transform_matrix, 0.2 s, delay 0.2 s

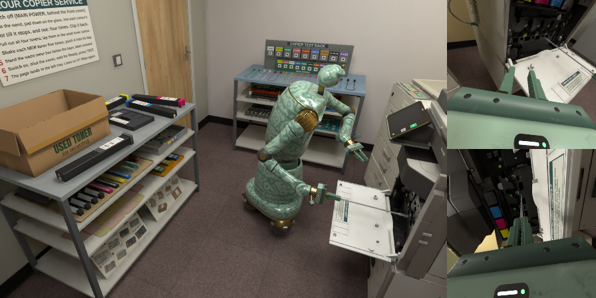R 419 -369 598, 100 1 -1, -1 0 -100, 3. L 529 -9 675, 73 -59 -35, -63 -78 0, 28. Base. Camera 330 -1739 1629, -36 79 -50, 91 41 0
right matrix: 0.007 -0.007 1.000 0.419 -1.000 0.003 0.007 -0.369 -0.004 -1.000 -0.007 0.598; gripper: 0.003
left matrix: 0.273 -0.630 0.727 0.529 -0.220 -0.776 -0.591 -0.009 0.936 0.002 -0.351 0.675; gripper: 0.028
base: 0.000 0.000 0.000

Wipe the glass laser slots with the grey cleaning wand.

right matrix: 0.007 -0.006 1.000 0.424 -1.000 0.004 0.007 -0.368 -0.004 -1.000 -0.006 0.600; gripper: 0.000
left matrix: 0.274 -0.630 0.727 0.529 -0.220 -0.776 -0.591 -0.009 0.936 0.002 -0.351 0.675
